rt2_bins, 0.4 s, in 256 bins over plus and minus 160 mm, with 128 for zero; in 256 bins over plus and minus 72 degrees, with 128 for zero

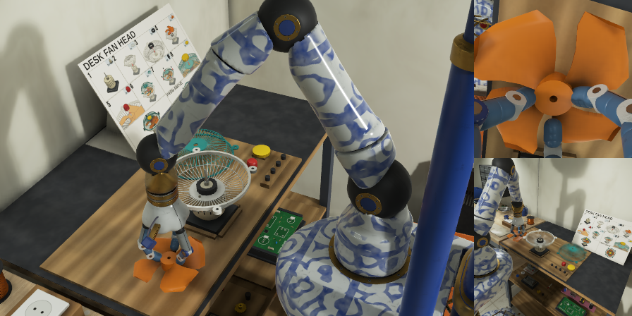R 427 154 86, 0 1 -100, 96 -27 0, 32, tips 0 -26 147, 23 13 147, -16 9 145. Base. Camera -107 801 960, 39 -69 -61, -88 -47 -4

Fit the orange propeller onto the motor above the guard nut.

0 130 104 195 128 129 105 199 128 127 128 129 130 128 126 130 129 128 128 128
